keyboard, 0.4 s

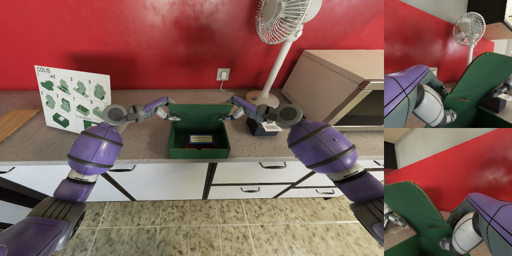R 108 334 394, -78 63 3, -30 -42 86, 3, tips 15 34 123, 22 53 124, 5 52 124, -13 49 121. L -51 335 395, 78 62 2, -31 42 -85, 3, tips 15 -34 123, 20 -53 124, 3 -51 124, -12 -49 121. Base. Head 0 46. Camera 1386, 0 72 69, 100 0 0

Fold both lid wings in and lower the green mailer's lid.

R> f12 s14 i9 x3 index 0 1 1 middle 0 -1 -1 L> f12 s14 i9 x3 thumb -1 -1 -1
